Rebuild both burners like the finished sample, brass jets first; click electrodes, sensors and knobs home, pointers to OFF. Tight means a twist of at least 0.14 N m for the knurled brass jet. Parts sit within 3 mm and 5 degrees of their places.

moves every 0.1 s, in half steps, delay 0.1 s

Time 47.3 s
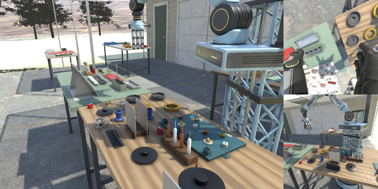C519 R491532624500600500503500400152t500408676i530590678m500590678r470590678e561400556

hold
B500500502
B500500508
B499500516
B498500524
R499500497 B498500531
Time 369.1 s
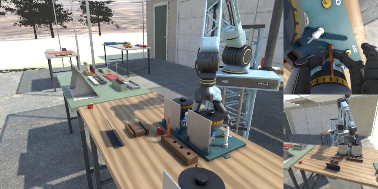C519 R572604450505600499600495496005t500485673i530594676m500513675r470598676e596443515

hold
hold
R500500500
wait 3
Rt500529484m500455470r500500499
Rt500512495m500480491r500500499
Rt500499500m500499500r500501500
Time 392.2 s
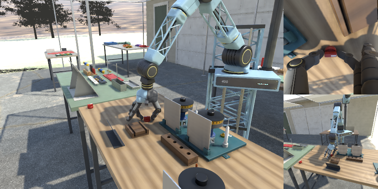C519 R504617493498599513401496510039t500467675i530601675m500530678r470600673e573460513

R500498500t500499500i500518487m500502500r500516490
R500484500t500497500m500504500r500515490
R502468501i500507495r500512491
R502454501500502500500i500505496r500509493
R500450500500508500500t500500501i500509492m500499500r500507495
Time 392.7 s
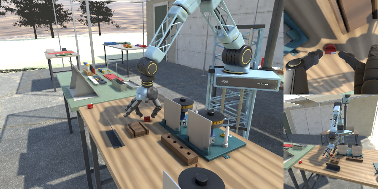C519 R504613493498599513401496510046t500465675i530616664m500534678r470620661e575458514

R499462497502526501500t500504500m500495500
R500484500502548501500t500508500m500492500
R498498499504572501500t500505500m500496500
R496502500504590500500t500505500m500496500
R498502499504600500500t500505500m500496500e492522471
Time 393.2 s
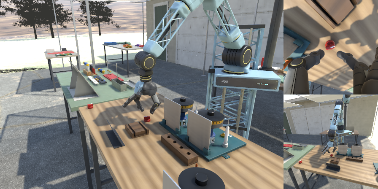C519 R504606493503599515415495552035t500470676i530624657m500528678r470625657e579456512

R497502501504604500500t500502499i500499501m500496499r500499501
R499500504503596499500t500501500i500501500m500500501r500499500
R497500501503584497500t500502500m500499500r500500499
R499500502501562498500t500504499i500498501m500495499r500499501
R500502500501540498500t500500501i500499501m500499500r500501499
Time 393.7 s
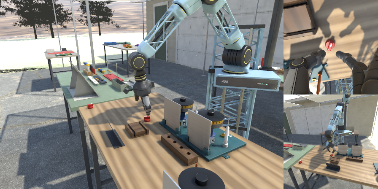C519 R504607493516598509485493599028t500473675i530625657m500525678r470624657e577461505

R500508500501518498500t500501500i500501499m500498500
R500516500500506500500t500499501i500505496m500502501
R499514502i500503497m500501500
Rr500501500
hold
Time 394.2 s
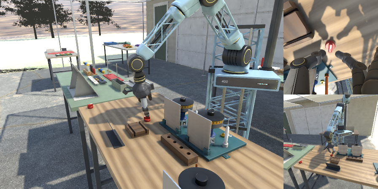C519 R504609493518598507498494600027t500474676i530625657m500524678r470624657e575463504

Rt500501500
hold
R500504500500502500500
R499510502500504500500t500501500
R499520502500506500500t500504500m500496501
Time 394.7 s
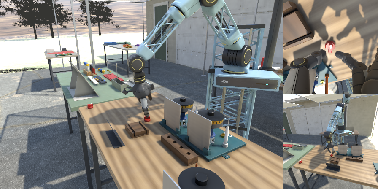C519 R504610493518598506499494600026t500474676i530625656m500524678r470625657e575463504

R499528502500506500500t500504500
R500526500t500501500m500499500
R500516500t500505499i500498502m500495498r500499501
R502508501t500501500i500500501m500498500r500499500
Rt500501500
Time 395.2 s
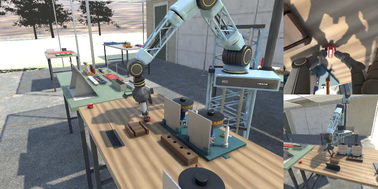C519 R504615493518598506502494600017t500479676i530625657m500519677r470625657e573467503

R500500500r500501499
Rt500501500m500499500
Rt500504500m500496500
Rt500505500m500494500r500503497
Rt500505500
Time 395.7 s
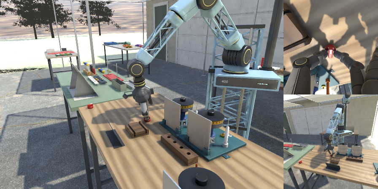C519 R504616493518598506502494600014t500481676i530623658m500517678r470623659e573467503

Rt500501500m500497499
Rt500505498i500499501m500490496r500501499
Rt500506497i500496503m500489495r500498502
Rt500507497i500494505m500488495r500496503
Rt500506497i500494505m500489495r500495504
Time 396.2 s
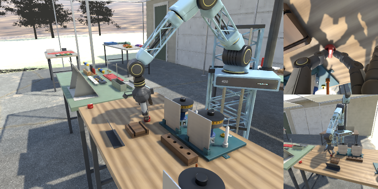C519 R504615493518598506502493600012t500482676i530620661m500517679r470618663e573467503

Rt500504498i500493505m500492496r500498502
Ri500496503
hold
R500486500t500505498i500498501m500492497
R500468500
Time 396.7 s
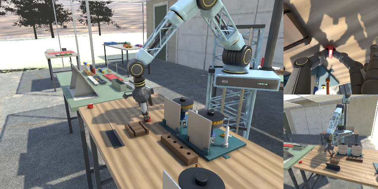C519 R504615493518598506502493600009t500482675i530614666m500514677r470616665e573467503

R507438498500488500500t500507498i500496503m500490497r500498501
R518412496500474500500t500508497i500494504m500489496r500497502
R533396493500452500500i500494504m500488496r500496503
R545392494500430500500t500509497m500487495r500493504
R557394491502412501500t500510496i500496502m500486494r500493504e581426546
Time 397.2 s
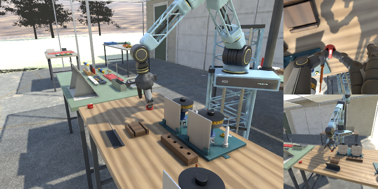C519 R509594492515598510475494597008t500482675i530607670m500514677r470613667e583455507

R566398491503402499500t500511496i500495502m500485494r500494504e585426553
R568420489503396499500i500495503m500484494r500492505e579436551
R568448489503396499500i500493503r500492504
R569476492503396499500i500493503r500496502
R569492494501396498500i500495502r500497501
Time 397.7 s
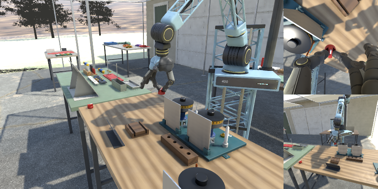C519 R526574490499598519407492537008t500482676i530599674m500514678r470600674e605437520

R569498494501398498500i500498501r500496502
R567500493501398498500
R565500492501402498500
R562500495501408498500
R556500498500414500500
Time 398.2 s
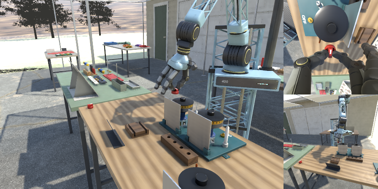C519 R544573487484598511417492445008t500482676i530595676m500513678r470596676e620428532

R553500496500418500500
R548500497501422498500
R544500497501428498500
R542500497499434497500
R541500498501436498500
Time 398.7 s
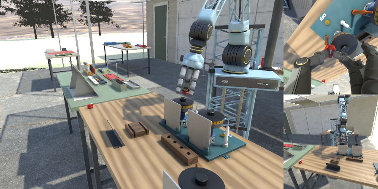C519 R557574486480598498476493403008t500482676i530595676m500513678r470596676e630424543

R539504498500438500500
R537512497498440499500i500499500r500498500
R535516498501440498500
R530536499501448498500
R524560498500458500500
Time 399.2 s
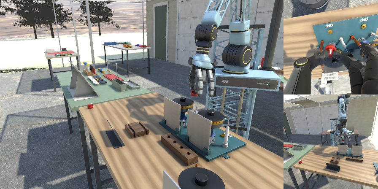C519 R567576485485598488533493406008t500482676i530594676m500513678r470594676e634423547

R515580499500474500500
R506588500498490499500
R502586501498498499500
R500578500
R503560499500500500500
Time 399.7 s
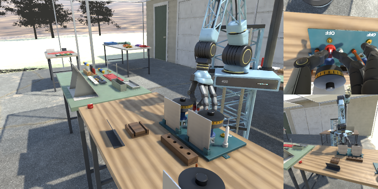C519 R570598485487598485547493412008t500482676i530594676m500513678r470594676e618428536

R500538500
R499516502
R499504502
hold
hold
R500500500
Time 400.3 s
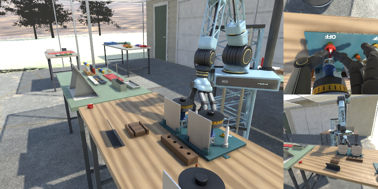C519 R570606485487598485547493412008t500482676i530594676m500513678r470594676e610432529

R500502500503500499500
R501506498
R503506499503498497500
R503506499
R500506500
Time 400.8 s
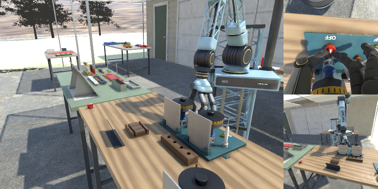C519 R570607485489599487548494412008t500482676i530594676m500513678r470594676e609433527

R500508500
R500508500
R500508500
R500510500
R500508500
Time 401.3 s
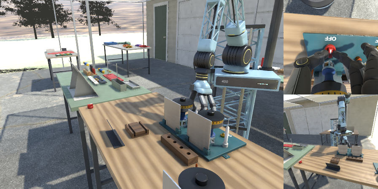C519 R570609485489599487548494412008t500482676i530594676m500513678r470594676e608434526

R500504500
hold
hold
R500502500
R500504500
R500508500
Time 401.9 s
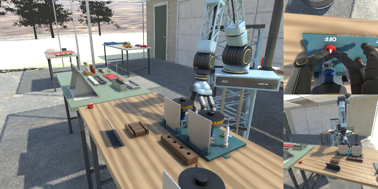C519 R570610485489599487548494412008t500482676i530594676m500513678r470594676e607435525

R500512500
R500516500
R500520500
R500522500
R500526500
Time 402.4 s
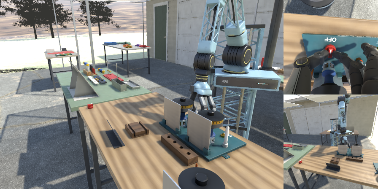C519 R570611485489598487548494412008t500482675i530594676m500514677r470594676e606435524

R500528500
R499500497
R501500498
R500502500
hold
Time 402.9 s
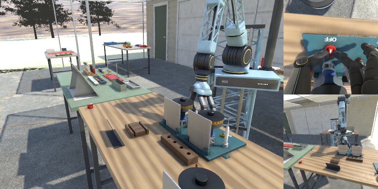C519 R570611485489599487548494412008t500482675i530594676m500513677r470594676e607435524

hold
hold
R500500500
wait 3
Rt500508497m500488495
Rt500503499m500496498
Rt500499500m500501500
hold
Rt500499500m500501500
Rt500499500
Rt500497500i500502499m500503500r500502499
Rt500496500m500505500
hold
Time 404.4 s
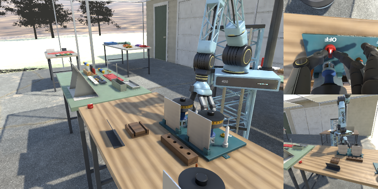C519 R570611485489599487548494412013t500480676i530594676m500516678r470594676e606435525

Rt500499500i500508497r500508497
R500498500t500499500i500515492m500502500r500515492
R500486500t500497500i500517490m500504500r500517490
R500468500i500516489r500516489
R502438501i500513491r500513491
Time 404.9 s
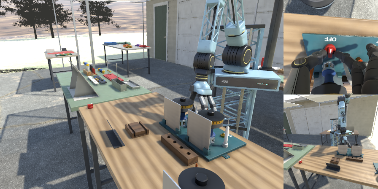C519 R570609485489599487548494412021t500477676i530608669m500521678r470608669e607434526

R500412500i500510493r500509493
R490398505i500507495r500507494
R476400508
R449414515
R427434524i500501499
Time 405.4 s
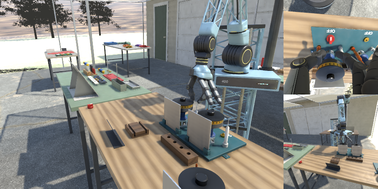C519 R568587486488598487548494413026t500474676i530624658m500524678r470623658e625425542

R404462532501498498500i500502498r500501500
R389486539500498500500
R382498541500498500500
R382500541
R384500542501498503500
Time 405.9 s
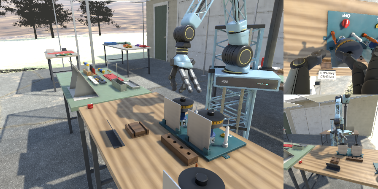C519 R543577495490599486550493413026t500474676i530623659m500524678r470625657e618426547

R384502542
R386500541499498502500
R385500540499498502500
R386500542499498502500
R386500541499498502500
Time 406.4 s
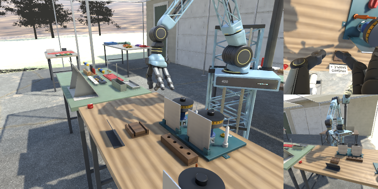C519 R511577506490599486551493414026t500474676i530623659m500524678r470625657e599433548

R385500540499498502500
R385500540
R386500542499498504500
R386500541
R386500541501498503500
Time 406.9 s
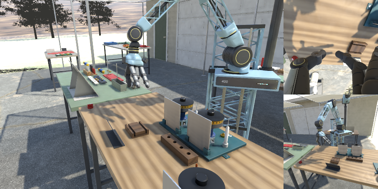C519 R477577519490598485554493416026t500474676i530623659m500524678r470625657e575446553

R385502540501498503500
R385502540499498502500e430562510
R385502540e430570510
R385514538499498502500e427580513
R388528541499498504500e424590510
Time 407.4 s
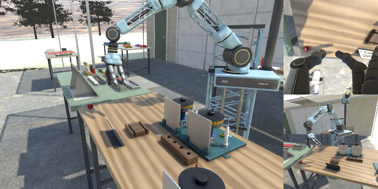C519 R449577529490598485555493417026t500474676i530623659m500524678r470625657e559461556

R398542538499498504500e428594503
R410552530
R418560525
R429566524
R437570521501498503500
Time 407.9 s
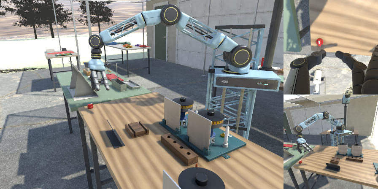C519 R420590540490598484557492418026t500474676i530623659m500524678r470625657e537494559

R451570516
R465572513
R482556508499500504500
R493536502
R501516498
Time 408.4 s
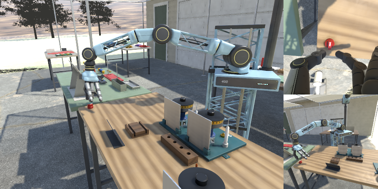C519 R410607544490598484558493419026t500474676i530623659m500524678r470625657e530512560

hold
hold
hold
R501504503500502500500
R505512504t500502500i500502498m500499500
